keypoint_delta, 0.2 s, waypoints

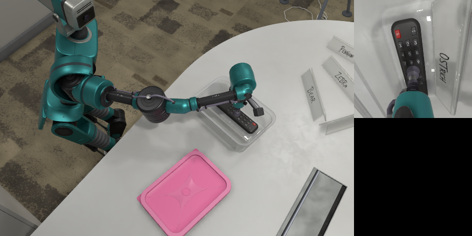R 197 928 582, 6 99 -9, -69 -2 -72, 0. Camera 950, -1 85 52, 100 1 0

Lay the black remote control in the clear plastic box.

R499503500529501529474500471
